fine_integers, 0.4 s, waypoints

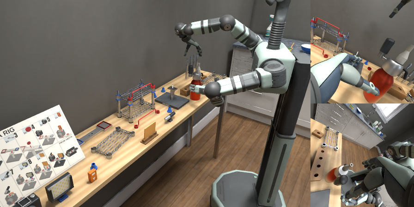R 491 -226 342, 1 -1 -100, -94 -34 -1, 81, tips 12 -10 103, 18 89 104, 4 89 105, -10 90 102. L 434 -148 152, 13 -96 -26, -99 -14 -1, 81, tips 13 10 103, 17 -89 104, 3 -90 106, -10 -90 102. Base. Camera 428 1490 914, 16 -86 -49, -98 -18 1
49109,-22616,34215,25664,-18114,227,8060,1243,-1030,10325,1812,8938,10415,354,8921,10543,-1041,9032,10227,43394,-14786,15217,15127,-13320,11660,8060,1268,1036,10327,1731,-8886,10430,301,-8992,10578,-1032,-8971,10210,0,0,0

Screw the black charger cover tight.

done
